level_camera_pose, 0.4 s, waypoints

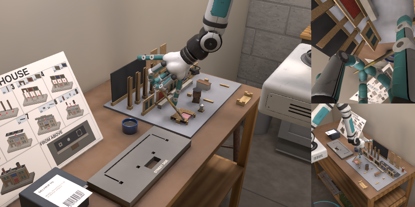R 15 562 1129, -68 72 14, -37 -17 -91, 3, tips 0 -8 132, 100 -32 140, 6 8 133, -6 8 133, -100 -33 140. Base. Camera 690, 2 49 87, 100 -4 0
R504640532432572514463483409003t500500500i500500500m500500500r500500500l500500500 B500500500

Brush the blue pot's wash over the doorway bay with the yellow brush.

R496640537431571514463482409000t500507495m494493493r505496497
